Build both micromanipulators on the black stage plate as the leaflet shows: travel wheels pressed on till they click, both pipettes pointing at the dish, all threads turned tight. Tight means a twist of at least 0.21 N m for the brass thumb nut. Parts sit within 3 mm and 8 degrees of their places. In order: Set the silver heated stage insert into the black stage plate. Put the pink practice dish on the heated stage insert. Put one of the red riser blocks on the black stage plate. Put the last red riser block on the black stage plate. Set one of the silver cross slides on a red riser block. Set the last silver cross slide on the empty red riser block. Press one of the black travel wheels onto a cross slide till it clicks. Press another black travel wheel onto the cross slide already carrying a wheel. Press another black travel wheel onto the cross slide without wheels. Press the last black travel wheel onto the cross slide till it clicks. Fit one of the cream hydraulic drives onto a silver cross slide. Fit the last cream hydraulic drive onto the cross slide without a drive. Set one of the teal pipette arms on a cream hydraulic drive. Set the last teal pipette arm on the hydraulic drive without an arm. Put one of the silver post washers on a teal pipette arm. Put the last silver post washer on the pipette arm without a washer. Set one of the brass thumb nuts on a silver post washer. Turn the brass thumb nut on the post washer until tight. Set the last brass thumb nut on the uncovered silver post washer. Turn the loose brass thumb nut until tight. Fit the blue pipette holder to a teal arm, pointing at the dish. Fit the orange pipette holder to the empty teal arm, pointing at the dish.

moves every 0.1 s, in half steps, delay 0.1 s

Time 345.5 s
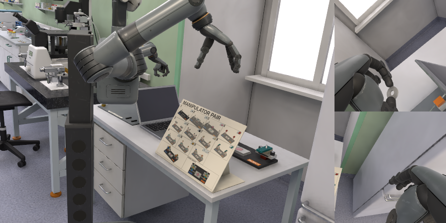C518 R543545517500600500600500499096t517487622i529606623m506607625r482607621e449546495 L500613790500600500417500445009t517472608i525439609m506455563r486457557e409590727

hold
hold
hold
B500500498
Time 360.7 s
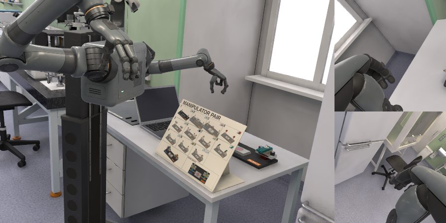C518 R470545475500600500581500442096t517487622i529606623m506607625r482607621e380546510 L577613724501600499401501484043t516483623i526423625m506423625r487460566e466592722

L418478603502494502500
L416478602500494502500e439492489
L414478600500492500500e457510482
L413480598500492500500e467520480
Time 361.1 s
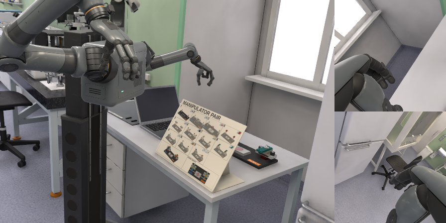C518 R470545475500600500581500442096t517487622i529606623m506607625r482607621e380546510 L559608746501600500402501479043t516483623i526424625m506423625r487460566e454592719

L409484593500494502500e468510484
L409484593502494502500e470500488
L407488593502494500500e484512487
L404494590500494500500e488510490
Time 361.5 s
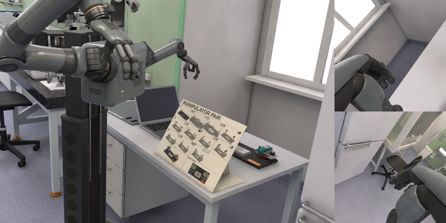C518 R470545475500600500581500442096t517487622i529606623m506607625r482607621e380546510 L536605769501600500403501474043t516483623i526424625m506423625r487460566e448595716

L402500588500494502500
L401504585502494502500
L399514581502494500500e495504495
L400526577500494500500e503510494
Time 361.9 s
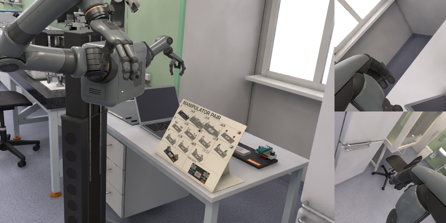C518 R470545475500600500581500442096t517487622i529606623m506607625r482607621e380546510 L516606785501600500404501470043t516483623i526424625m506423625r487460566e445594714

L403544571e496502497
L406560566502496502500
L414578557502496500500
L424594545502496500500
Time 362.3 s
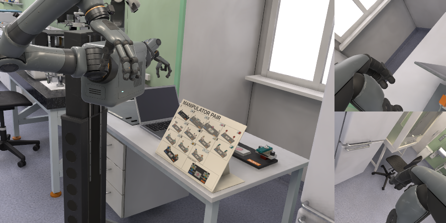C518 R470545475500600500581500442096t517487622i529606623m506607625r482607621e380546510 L496619799501600500405501468043t516483623i526424625m506423625r487460566e444595714

L441608534
L454618526
L468624518
L480622510
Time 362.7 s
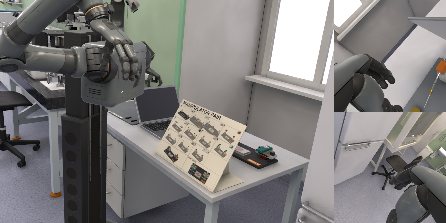C518 R470545475500600500581500442096t517487622i529606623m506607625r482607621e380546510 L485644805501600500406500467043t516483623i526424625m506423625r487460566e447598713

L491606504
L498582502
L500546500
hold
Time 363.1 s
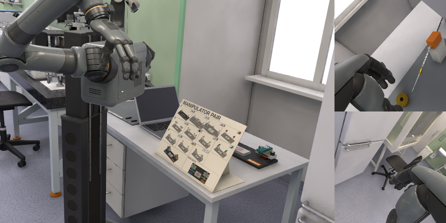C518 R470545475500600500581500442096t517487622i529606623m506607625r482607621e380546510 L484662805500600500406500467043t516483623i526424625m506423625r487460566e452601714

L500500500
hold
L500502500
L502514502
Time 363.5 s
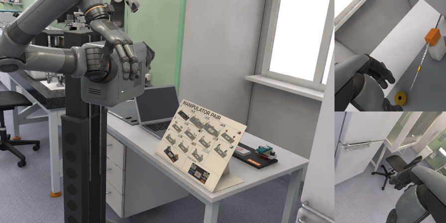C518 R470545475500600500581500442096t517487622i529606623m506607625r482607621e380546510 L484663805500600500406500467043t516483623i526424625m506423625r487460566e452601714

L502528502500498502500
L502534502
L500534502t500498500i500504500m500503500
L500528500t500492500i499509499m500508500
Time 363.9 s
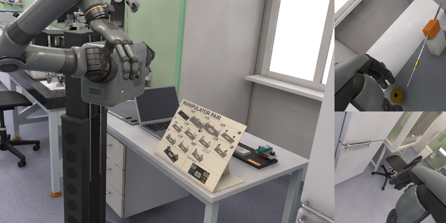C518 R470545475500600500581500442096t517487622i529606623m506607625r482607621e380546510 L484669806499600500406499466042t516482623i526425625m506424625r487460566e456601715

L500520500t500489500i499511499m500512500
Lt500490500i499506500m500505500
L500502500t500497500i500499500m500505500
Lt501496499i500502499m500503499
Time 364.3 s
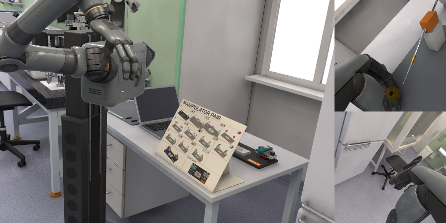C518 R470545475500600500581500442096t517487622i529606623m506607625r482607621e380546510 L484672806499600500406499466025t516474624i525432625m506433625r487460566e457600716

Lt502482494i499510497m500510496r500500498
Lt503472490i499515496m500514494r500500497
Lt502480494i499511498m500510496
L500496500i499511497m500511496r500500497
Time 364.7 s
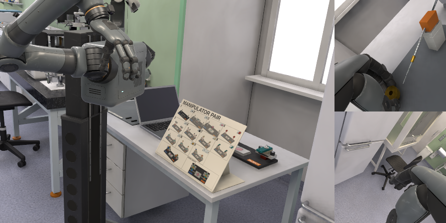C518 R470545475500600500581500442096t517487622i529606623m506607625r482607621e380546510 L484672806499600500406499466021t516472623i525434624m506434624r487460564e457601716

L500472498t502481494i499510497r500500497
L502444498t502483495i499509498m500510497
L505414495i499508498m500509497r500500497
L512392488
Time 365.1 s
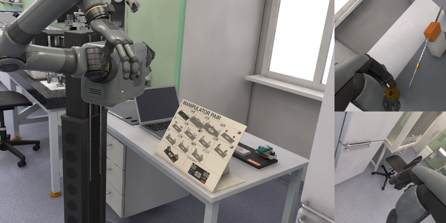C518 R470545475500600500581500442096t517487622i529606623m506607625r482607621e380546510 L485658805499600501406499466021t516472623i525434625m506435625r487459560e451601713

L522380480500498500500i499509497r500499497
L532376471t502482494m500510496
L542380461498498500500
L552388453t502483495m500509496r500499499
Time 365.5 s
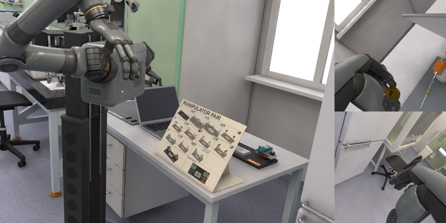C518 R470545475500600500581500442096t517487622i529606623m506607625r482607621e380546510 L492631798499600501407499464021t516472623i525434624m506435625r487459557e443600710

L561398444498496500500e493500495
L569406438t502482494m500510496r500499499
L578416431498498498500
L581426424498498500500t502481494
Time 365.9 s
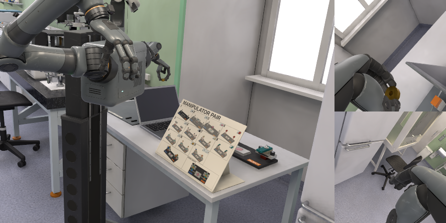C518 R470545475500600500581500442096t517487622i529606623m506607625r482607621e380546510 L508612784499600501408500462021t516472623i525434624m506435624r486457556e442600709

L586436418498496500500t502480494i499510497
L589444417498496500500
L589452413
L588460411498498500500
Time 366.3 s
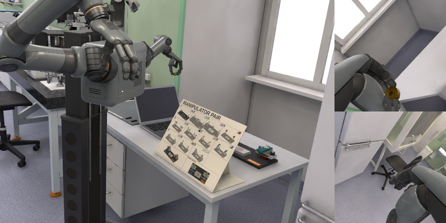C518 R470545475500600500581500442096t517487622i529606623m506607625r482607621e380546510 L524601768499600500408499460021t516472623i525434624m506435624r486457556e445600711

L588466409500496500500
L589470407500496500500
L591476405498496500500
L589482403498496500500
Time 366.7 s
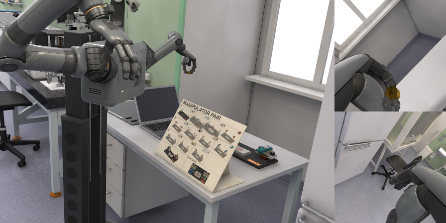C518 R470545475500600500581500442096t517487622i529606623m506607625r482607621e380546510 L546594745499600500410499457021t516472623i525434624m506435624r486457556e454599715

L587486402500496498500
L588490400500496498500
L586492400
L584496400500496500500
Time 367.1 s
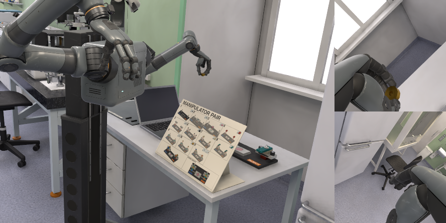C518 R470545475500600500581500442096t517487622i529606623m506607625r482607621e380546510 L563592726500600500411500455021t516472623i525434624m506435624r486457556e468596720

L584500398500496500500
L584504398500496500500e584460518
L582508397498496500500e585454512
L580512397498496498500
